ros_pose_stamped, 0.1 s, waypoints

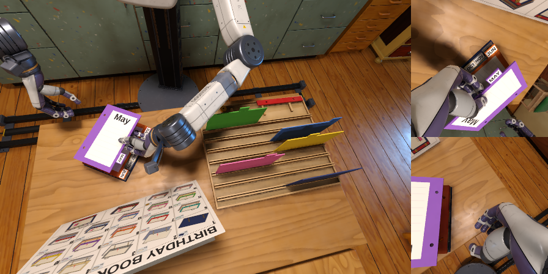R 529 -153 102, -16 59 -79, 67 -52 -53, 31, tips 15 24 124, 21 70 125, 4 70 125, -13 71 121, -27 73 109. L 619 35 97, -20 -96 -17, -19 -13 97, 0, tips 18 -43 122, 22 -57 124, 4 -53 122, -13 -58 121, -28 -59 109. Base. Camera 815 269 656, -40 3 -92, -11 99 8
right_pose: {position: {x: 0.5288, y: -0.1528, z: 0.1020}, orientation: {x: -0.870, y: -0.371, z: -0.043, w: 0.321}}
right_gripper: {position: 0.0309}
right_thumb: {thumb_x: 0.0151, thumb_y: 0.0240, thumb_z: 0.1241}
right_index: {index_x: 0.0209, index_y: 0.0695, index_z: 0.1250}
right_middle: {middle_x: 0.0039, middle_y: 0.0703, middle_z: 0.1251}
right_ring: {ring_x: -0.0126, ring_y: 0.0706, ring_z: 0.1214}
right_little: {little_x: -0.0274, little_y: 0.0727, little_z: 0.1090}
left_pose: {position: {x: 0.6187, y: 0.0351, z: 0.0974}, orientation: {x: 0.751, y: -0.139, z: -0.017, w: 0.645}}
left_gripper: {position: 0.0000}
left_thumb: {thumb_x: 0.0183, thumb_y: -0.0435, thumb_z: 0.1220}
left_index: {index_x: 0.0217, index_y: -0.0566, index_z: 0.1238}
left_middle: {middle_x: 0.0041, middle_y: -0.0532, middle_z: 0.1221}
left_ring: {ring_x: -0.0126, ring_y: -0.0578, ring_z: 0.1213}
left_little: {little_x: -0.0280, little_y: -0.0594, little_z: 0.1092}
base: {forward: 0.0000, left: 0.0000, turn_left: 0.000}

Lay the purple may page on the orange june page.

right_pose: {position: {x: 0.5288, y: -0.1527, z: 0.1020}, orientation: {x: -0.870, y: -0.371, z: -0.043, w: 0.322}}
right_gripper: {position: 0.0308}
right_thumb: {thumb_x: 0.0151, thumb_y: 0.0241, thumb_z: 0.1241}
right_index: {index_x: 0.0209, index_y: 0.0696, index_z: 0.1248}
right_little: {little_x: -0.0283, little_y: 0.0726, little_z: 0.1090}
left_pose: {position: {x: 0.6184, y: 0.0355, z: 0.0911}, orientation: {x: 0.748, y: -0.152, z: -0.002, w: 0.646}}
left_thumb: {thumb_x: 0.0205, thumb_y: -0.0674, thumb_z: 0.1089}
left_index: {index_x: 0.0203, index_y: -0.0436, index_z: 0.1184}
left_middle: {middle_x: 0.0049, middle_y: -0.0448, middle_z: 0.1172}
base: {forward: 0.0001, left: -0.0001, turn_left: 0.000}
